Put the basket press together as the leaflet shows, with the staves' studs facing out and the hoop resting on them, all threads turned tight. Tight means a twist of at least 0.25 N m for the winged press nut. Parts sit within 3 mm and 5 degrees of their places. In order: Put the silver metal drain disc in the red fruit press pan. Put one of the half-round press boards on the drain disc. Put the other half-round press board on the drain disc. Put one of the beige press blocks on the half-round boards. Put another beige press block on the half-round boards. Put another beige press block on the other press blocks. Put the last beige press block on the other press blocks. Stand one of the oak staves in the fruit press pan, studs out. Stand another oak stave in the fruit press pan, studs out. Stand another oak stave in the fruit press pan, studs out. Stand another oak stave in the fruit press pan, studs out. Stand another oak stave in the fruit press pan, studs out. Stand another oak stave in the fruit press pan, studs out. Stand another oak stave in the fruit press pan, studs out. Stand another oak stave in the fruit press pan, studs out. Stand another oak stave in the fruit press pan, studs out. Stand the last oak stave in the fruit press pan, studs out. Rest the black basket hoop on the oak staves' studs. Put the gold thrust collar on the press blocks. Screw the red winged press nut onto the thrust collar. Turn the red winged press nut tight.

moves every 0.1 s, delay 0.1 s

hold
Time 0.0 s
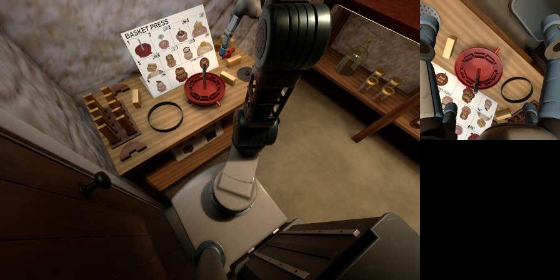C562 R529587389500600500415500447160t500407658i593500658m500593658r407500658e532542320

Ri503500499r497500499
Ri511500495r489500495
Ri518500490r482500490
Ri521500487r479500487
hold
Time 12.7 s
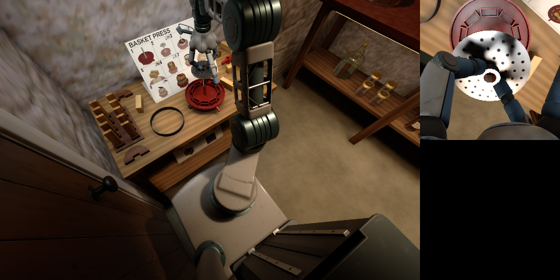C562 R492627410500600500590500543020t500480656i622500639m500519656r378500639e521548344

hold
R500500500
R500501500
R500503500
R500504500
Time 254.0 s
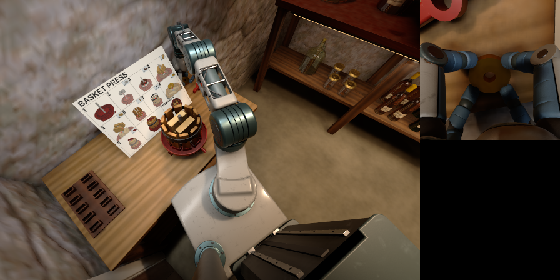C562 R462677443500600500401500517050t500465656i533500656m500535656r465500656e491594379

R515468489500498501500
R526460480500498503500
R534458470500499503500e541447475
R536458462500500503500e544449467
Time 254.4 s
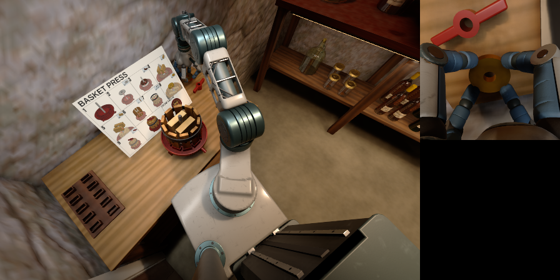C562 R472662435497600501401497515050t500465655i533500656m500534656r465500656e502575372

R529461454500503502500
R520463449499507501500
R509466444498510499500
R500468441498513498500
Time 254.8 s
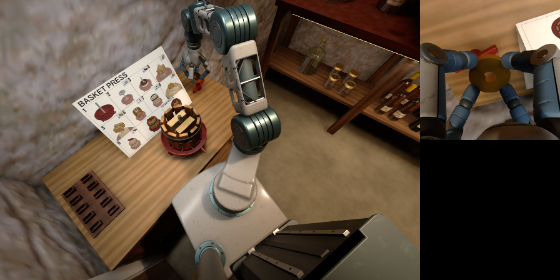C562 R481649418495600501402495522050t500465655i533500656m500534656r465500656e514560359

R493470440498515498500
R490470439498516498500
R488470440498515498500i465500481m499464480r537500480
R487470440497514498500
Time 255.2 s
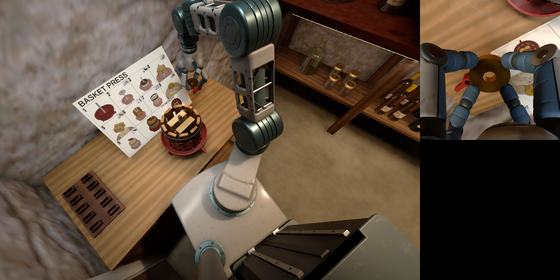C562 R479636393498600501409498542050t500465655i533500656m500534656r465500656e519548340

R487472439497514499500
R487474438497514500500m499464480
R488482438498515500500m499464480
R488493438499516499500m499464480
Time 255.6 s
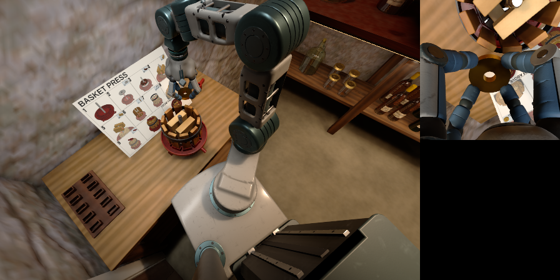C562 R474625368499600499420500560050t500465655i533500656m500534656r465500656e526542324

R490504447500515499500t500522491m499464480
R492512462501512499500m499464480
R495513478500508500500m499464480
R497507490m498464480
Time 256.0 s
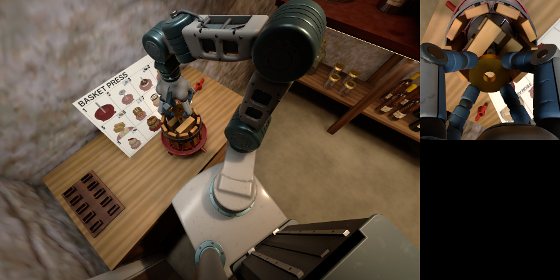C562 R470629348500600501433499575050t500465655i533500656m500534656r465500656e532542317

Rm498464480
Rm498464480
Rm498464480
Ri465499481m498464480r537499480
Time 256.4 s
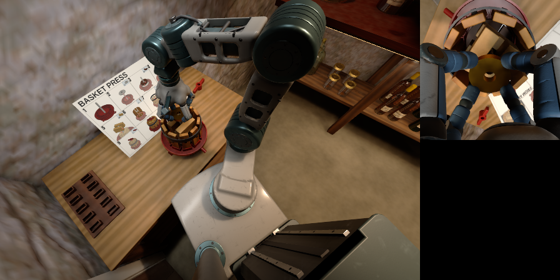C562 R470629347500600500434500575050t500465655i533500656m500534656r465500656e532542317

R500500500i465499481m498464480r537499480
R500501500i465499481m498464480r537499480
R500503500i465499481m498464480r537499480
R500505500i465499481m498464480r537499480
R500505500i465499481m498464480r537499480
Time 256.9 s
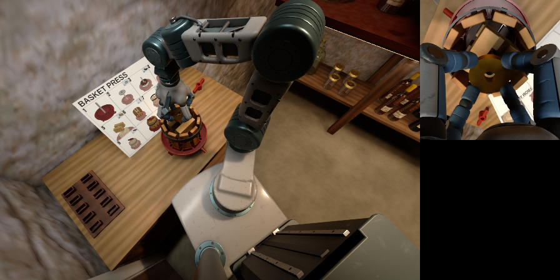C562 R470630347500600500434500575050t500465655i533500656m500534656r465500656e532542317

R500505500i465499481m498464480r537499480
R501505500i465499481m498463480r537499480
R501505500i465499481m498463480r537499480
R500505500i465499481m498463480r537499480
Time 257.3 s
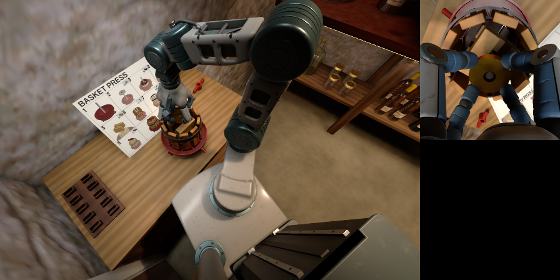C562 R470632347500600500434500575050t500465655i533500656m500534656r465500656e531542317

R500505500i465499481m498463480r537499480
R500505500i465499481m498463480r537499480
R500505500i465499481m498463480r537499480
R500505500i465499481m498463480r537499480
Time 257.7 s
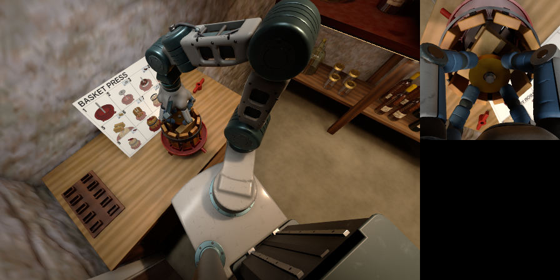C562 R470635347500600500434500575050t500465655i533500656m500534656r465500656e530542318

R500505500i465499481m498463480r537499480
R500505500i465499481m497463480r537499480
R500505500i465499481m497463480r537499480
R500505500i465499481m497463480r537499480
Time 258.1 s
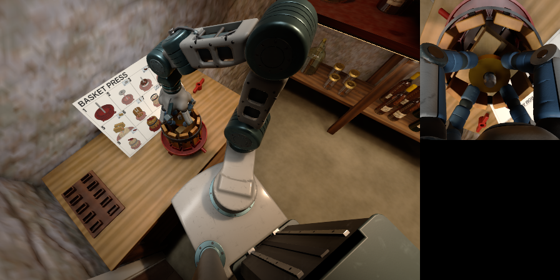C562 R470637347500600500434500575050t500465655i533500656m500534656r465500656e529542318

R500504499i465499481m497463480r537499480
Ri465499481m497463480r537499479
R500500500i465499481m497463480r537499479
Ri465499481m497463480r537499479
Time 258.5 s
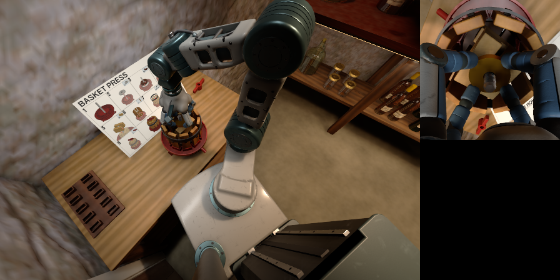C562 R470639347500600500434500575050t500465655i533500656m500534656r465500656e528542319

Ri465499481m497463480r537499479
Rt500517494i473499487m498471486r529499486
Rt500506499i490500497m499490497r510500497
R500498500t500499500i501500500m500501500r499500500
R500490500t500499500i502500500m500502500r499500500
R500480500
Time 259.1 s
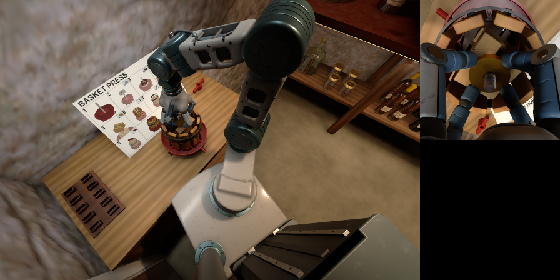C562 R470639347500600500434500575052t500464656i535500657m500535657r464500656e528542319

R500475500i501500500m500501500r500500499
R500475500t500498501i503500501m500502501r498500501
R500484500t500497501i504500501m500503501r497500501
Rr497500501
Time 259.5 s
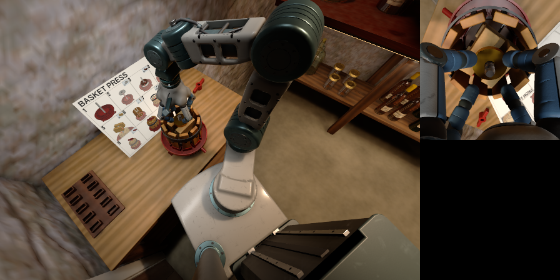C562 R470630347499600500434499575054t500463656i536500657m500537657r463500656e532542317

Rt500498501
Rm500502500
Ri501500500
R501498508500502500500t500503499i496500499m500496499r503500499
